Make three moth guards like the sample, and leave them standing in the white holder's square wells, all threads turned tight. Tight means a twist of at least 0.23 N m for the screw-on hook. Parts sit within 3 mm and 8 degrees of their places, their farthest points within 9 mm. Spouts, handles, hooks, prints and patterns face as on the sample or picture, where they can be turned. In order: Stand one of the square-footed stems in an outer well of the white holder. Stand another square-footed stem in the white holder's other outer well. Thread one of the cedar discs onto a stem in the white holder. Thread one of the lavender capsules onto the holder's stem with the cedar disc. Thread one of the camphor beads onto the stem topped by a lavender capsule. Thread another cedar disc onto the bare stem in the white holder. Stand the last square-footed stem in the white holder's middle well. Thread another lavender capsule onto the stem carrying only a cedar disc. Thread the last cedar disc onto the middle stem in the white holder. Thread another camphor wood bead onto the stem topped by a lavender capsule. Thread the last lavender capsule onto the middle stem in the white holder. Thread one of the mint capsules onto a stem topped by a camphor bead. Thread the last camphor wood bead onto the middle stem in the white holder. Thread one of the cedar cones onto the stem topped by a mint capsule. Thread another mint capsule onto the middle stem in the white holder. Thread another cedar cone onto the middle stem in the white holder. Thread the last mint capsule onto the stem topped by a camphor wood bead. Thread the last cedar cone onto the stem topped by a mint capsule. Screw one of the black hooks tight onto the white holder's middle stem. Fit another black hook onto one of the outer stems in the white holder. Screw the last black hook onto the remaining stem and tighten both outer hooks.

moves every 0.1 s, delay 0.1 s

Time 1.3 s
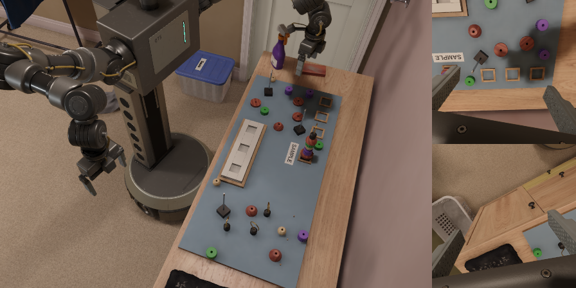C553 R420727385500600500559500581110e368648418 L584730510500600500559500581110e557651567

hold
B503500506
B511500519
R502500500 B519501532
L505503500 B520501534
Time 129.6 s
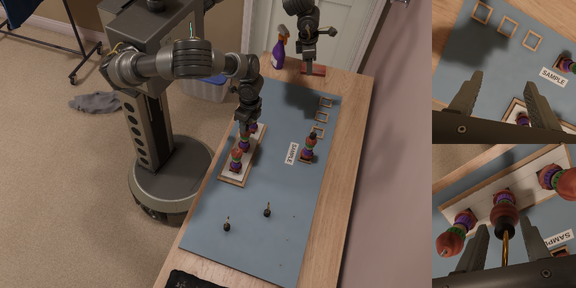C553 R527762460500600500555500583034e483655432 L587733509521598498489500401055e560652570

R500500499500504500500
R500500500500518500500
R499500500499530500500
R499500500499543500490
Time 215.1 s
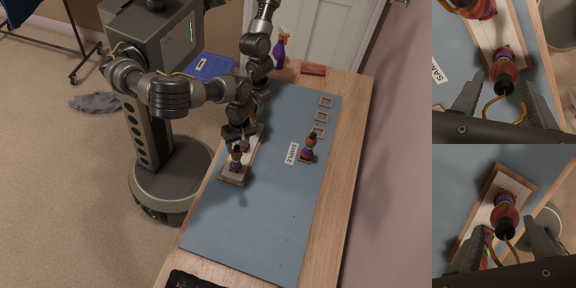C553 R518762437501600500417501445051e469664409 L536762484500600500438500578051e549659536

R500499500500443500500 L500500500500481500500
R500500501500443500500e500500500 L500500501500481500500
R500500500500445500500 L500500501500481500500
R500500500500445500500 L499500500500481500500
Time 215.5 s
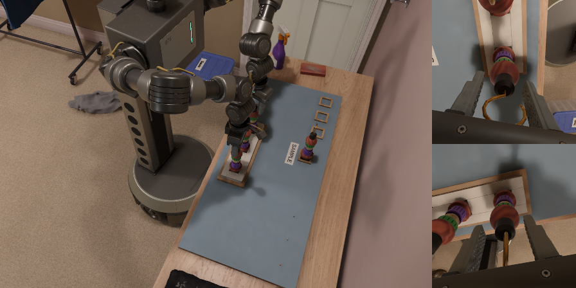C553 R518762437500600500475500403051e469663410 L536762484500600500421500561051e550660536

R500499500500443500500 L499500500500481500500
R499499500500443500500e500503499 L500500500500481500500
R499500500500444500500 L500500500500481499500e500500500
R500500500500445500500 L500499500500481499500
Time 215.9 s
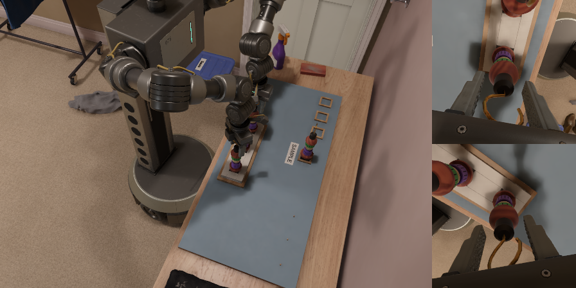C553 R518762437500600500561500420051e469663410 L536763484500600500406500533051e551662537

R500500500500444500500 L500499500500481500500
R500500500500444501500e501499501 L500500501500481500500
R500500501500447501465e501506496 L500500500500481500466
R500500501500463500500 L500500500500485500500
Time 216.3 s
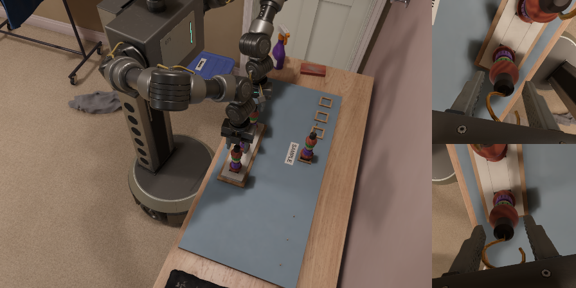C553 R518762437499600500599501489051e470663411 L536762484500600500400500505051e552663537

R500500499500481500500 L500500500500490500500
R500500500500494500500 L499500500500496500500
R500500501500504500500 L500500500500504500500
R500500501500517500500 L500500500500517500500
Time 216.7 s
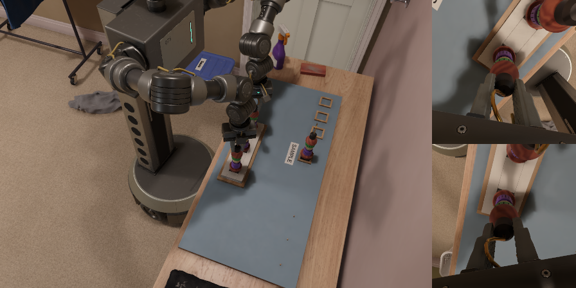C553 R518762436500600500599500514023e470663410 L536762484500600500400500493024e553663537

R500500500500531500500 L500500500500528500500
R500500500500543500490 L500500500500525500500
R500500500500551500500 L500500500500517500490
R500500500500555500500 L500500500500512500500
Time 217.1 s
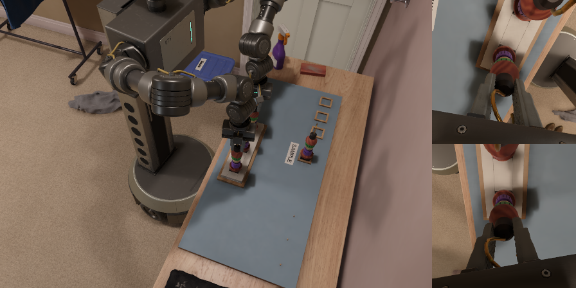C553 R518762437499600500594500466023e470666409 L536762484500600500403500525023e552662537

R500500501500556500500 L500500500500512500500
R500500501500555499500e498507495 L500500500500512500500
R500500501500556499500 L500500500500512500500
R500500500501555499500 L500500501500511500500
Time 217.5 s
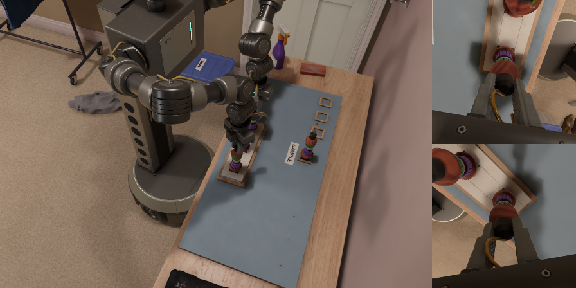C553 R518762437500600500540500409023e470669407 L536762484500600500409500541023e551661536

R500500500501556500500e498505496 L500500501500511500500
R500499500500557500500 L500500500500512500500
R500500501500557500500 L500500500500512500500e496495499
R500500501500555500500 L500500500500512500500
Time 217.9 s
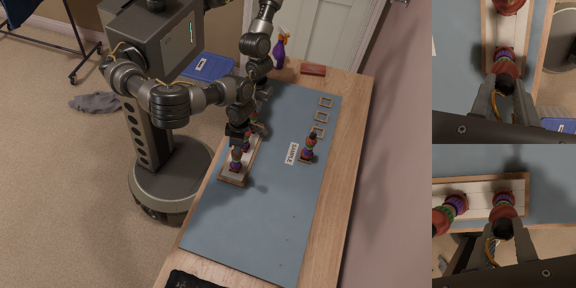C553 R518762436500600500470500405023e469671406 L536762484500600500416500554023e550660537

R500500501500556500500e500500500 L500500500500512500500
R501500500500556500500e500495503 L500500500500512500500
R501500500500556500500 L500500501500512500500
R500500500499555500500 L500500501500512500500
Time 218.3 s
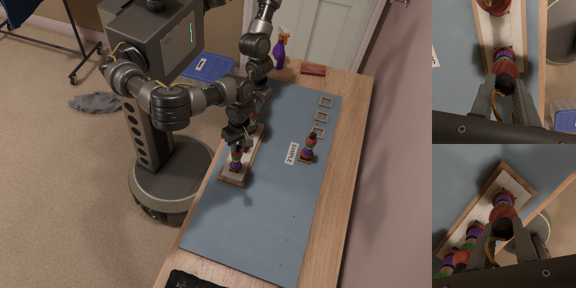C553 R518762436500600500410500456023e469672405 L536762484500600500426500567023e549659536

R500500500499555499500e500499500 L500500500500512500500
R500500500500556499500e499492503 L500500500500512500500
R500500500499556500500 L499500500500512500500
R501500500499556500500 L500500500500513500500
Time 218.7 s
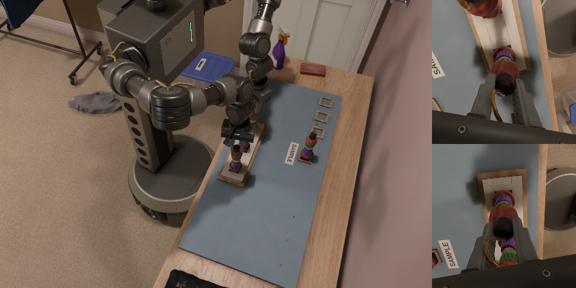C553 R518762437500600500410500543023e469671406 L536762484500600500439500579023e548658536

R501500500500554500500e500504498 L500500500500514501500
R500500499500541499500 L500500500500515501500
R500500500499526499500e499492503 L499500500500515500500
R500500500499513500500 L499500500500511500500
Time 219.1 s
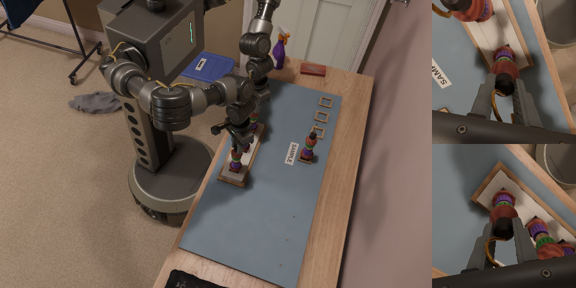C553 R518762437500600500450500587023e470672405 L536762484500600500452500588023e548658536

hold
R500500499500502500500
hold
hold
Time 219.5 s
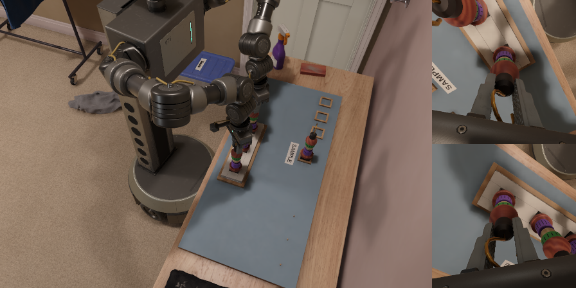C553 R518762437500600500459500591023e469671406 L536762484500600500460501591023e547657536

R500500500499499500528 L500500501500500500528
R500500500499497500500 L500500501500498500500
L500500500500498501500
L500500500
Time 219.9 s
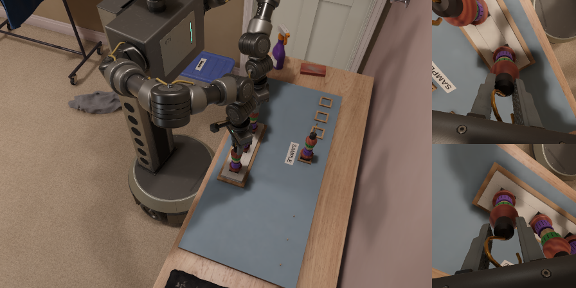C553 R518762436500600500457500590039e470670406 L536762484501600499458501591027e548657536

hold
hold
hold
hold
R499492498 L502493502
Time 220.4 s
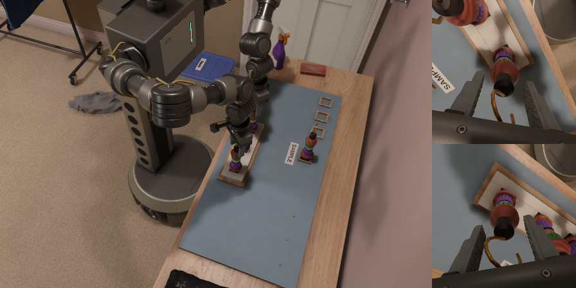C553 R518762436500600499457501590051e470670406 L536763484500600500458500591051e548657536

R496484494 L504484506
R488473485 L511473516
R480465476 L517465525
R477461470e460472492 L522461531
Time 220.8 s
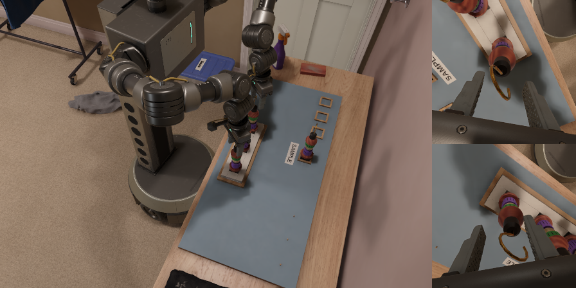C553 R513752430500600499457501590051e461665404 L541752490500600499458500591051e549650545

R475461467e458469497 L524461534
R474463466e458475497 L525463536
R474467465e460483496 L526467535
R478476470500500500500e468484500 L522476530
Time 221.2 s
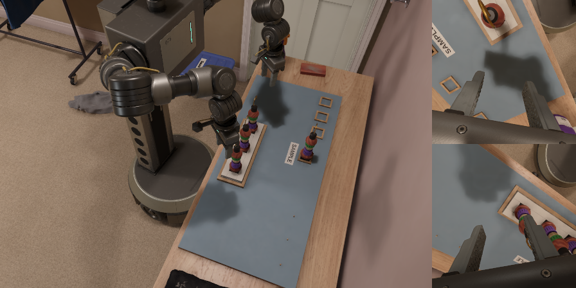C553 R503737416500600499457501590051e444655402 L551737505500600499458501591051e550641564

R482485475e476487502 L518484524
R488494484e486494500 L512493516
R493499490 L507499509
L504501504
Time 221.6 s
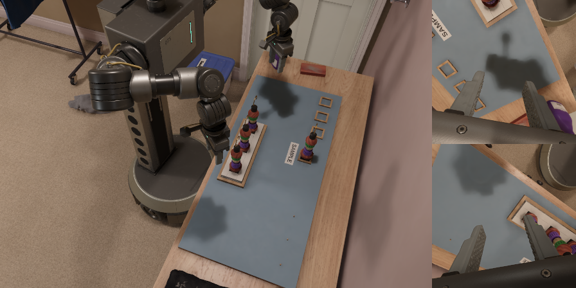C553 R497733409500600500457501590051e436651402 L556733512500600499458501591051e550639572

L501501501
R500500500
hold
hold
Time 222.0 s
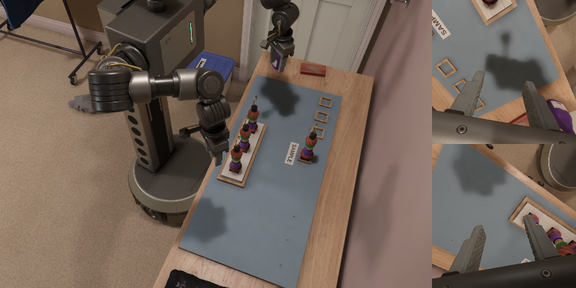C553 R497733408500600499457501590051e436651402 L557733512500600500458500591051e550639573

hold
hold
hold
hold
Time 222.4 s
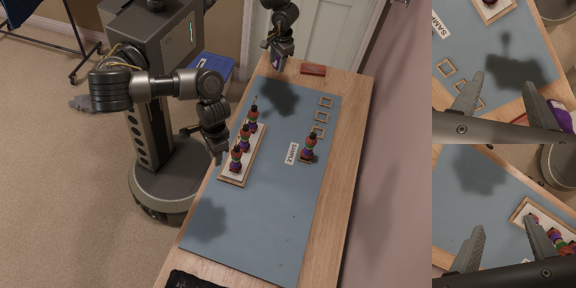C553 R497733408500600499457501590051e436651402 L557733512500600500458500591051e550639573

hold
hold
hold
hold
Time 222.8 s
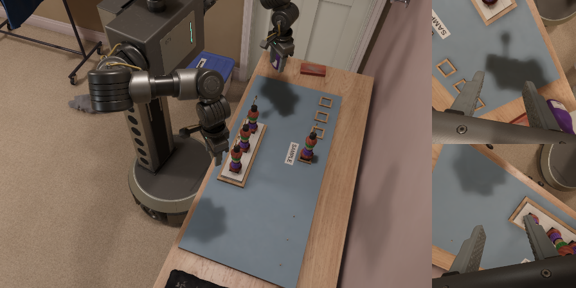C553 R497733408500600499457501590051e436651402 L557733512500600500458500591051e550639572

done
